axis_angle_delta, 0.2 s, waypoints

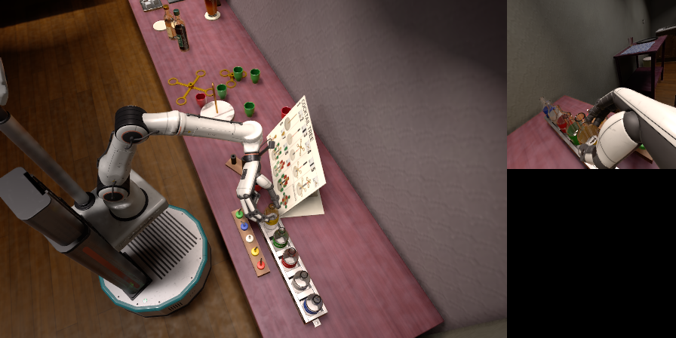R 363 -551 147, -2 -79 -62, -100 3 0, 47, tips 21 32 176, 34 100 178, 8 102 178, -14 61 79, -31 59 72. Base. Camera -49 -840 1235, 40 35 -85, 65 -76 -1

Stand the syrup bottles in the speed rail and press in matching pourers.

position: 0.0 0.0 -1.8; rotation: 0.76 0.29 0.59 0.1; gripper: 3.3; thumb: 0.1 2.1 -0.4; index: -0.1 -1.1 -0.2; middle: 0.1 -1.0 -0.3; ring: 0.0 0.0 0.0; little: 0.1 0.0 0.0
base: 0.0 0.0 0.0
